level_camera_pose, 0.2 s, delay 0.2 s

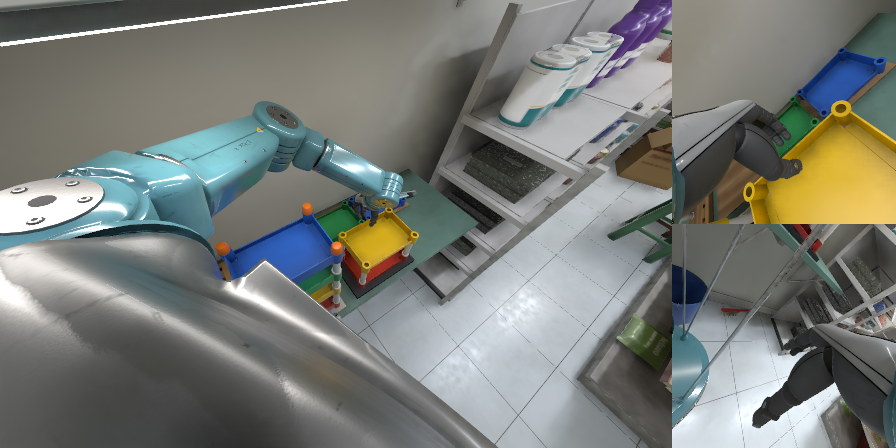R 245 858 -123, 6 100 1, 27 -2 96, 96, tips 15 -12 123, 21 106 124, 4 106 125. L 103 589 463, 10 99 -11, 48 -14 -86, 34, tips 15 -22 124, 21 -71 126, 4 -71 126. Base. Head 38 53. Camera 1601, 0 80 60, 100 0 0
R561715219506600501527498596096t500500500i500500500m500500500 L526647366510599489548486414034t500500500i500500500m500500500 B500500500 E500500

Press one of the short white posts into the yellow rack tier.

L530635373507599485531483406034m500499500
